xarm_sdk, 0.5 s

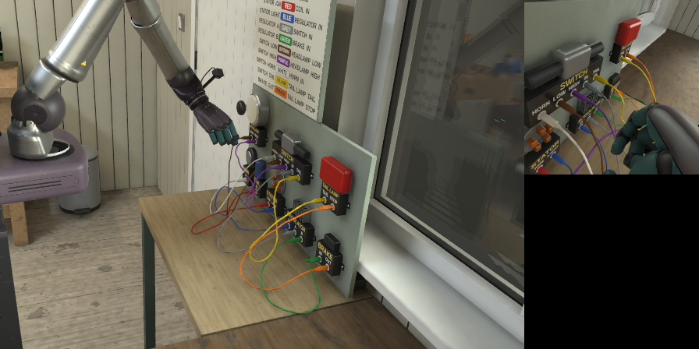R 548 -22 253, 40 -3 -92, 10 -99 8, 8, tips 17 31 106, 18 64 108, 6 43 74, -10 40 66, -21 39 60. Base. Camera -85 -1220 742, 49 78 -39, 86 -50 7
arm.set_servo_cartesian([547.6, -22.4, 252.8, 175.3, -23.0, 7.6])
arm.set_gripper_position(71)
arm.move_thumb(17.2, 30.5, 106.1)
arm.move_index(17.6, 63.7, 107.8)
arm.move_middle(6.3, 43.3, 73.8)
arm.move_ring(-10.1, 40.3, 66.2)
arm.move_little(-21.2, 39.4, 59.5)
base.move(0.0, 0.0, 0.0)

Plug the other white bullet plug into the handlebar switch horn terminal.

arm.set_servo_cartesian([445.3, 28.9, 278.8, 175.7, -24.0, 23.0])
arm.set_gripper_position(360)
arm.move_thumb(13.2, 9.0, 117.4)
arm.move_index(15.3, 85.4, 117.9)
arm.move_middle(6.3, 43.4, 73.4)
arm.move_ring(-10.2, 40.2, 66.0)
arm.move_little(-21.5, 39.4, 58.8)
base.move(0.2, 0.0, 0.0)
